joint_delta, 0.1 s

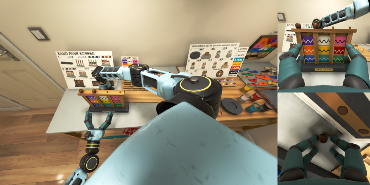R joints 61 19 -75 42 -111 73 -57, 586 -214 18, 0 1 -100, -18 -98 -1, 33, tips 18 -24 131, 19 25 131, -19 24 131, -19 -25 131. L joints 20 37 -80 106 77 32 42, 398 -54 149, 65 -75 9, -75 -66 0, 110, tips 19 63 131, 19 -63 131, -19 -63 131, -19 63 131. Torso joints 770. Base. Head -49 55. Camera 101 -54 659, 37 -43 -82, -75 -66 0

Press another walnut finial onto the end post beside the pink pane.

R499499499497499497499499t500500500i500500500m500500500r500500500 L500500500500500500500499i500500500m500500499r500500500 B500500500
